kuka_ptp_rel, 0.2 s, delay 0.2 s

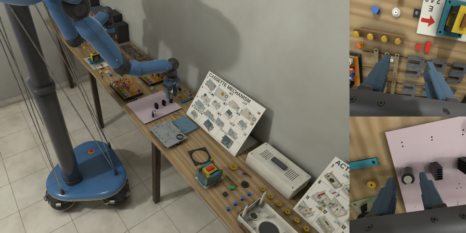R joints 4 22 62 0 -83 -95, 557 -250 56, 0 0 -100, -100 -2 0, 41. L joints 23 8 103 0 -111 -23, 446 369 180, 0 0 -100, 0 100 0, 60. Torso joints 845. Base. Camera -253 -1360 1068, 46 60 -65, 82 -58 4

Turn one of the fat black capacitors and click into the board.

R: PTP_REL {A1 -0.01, A2 0.57, A3 -2.81, A4 -0.01, A5 2.27, A6 0.02}
L: PTP_REL {A1 0.05, A2 -0.05, A3 0.09, A4 0.02, A5 -0.02, A6 -0.04}
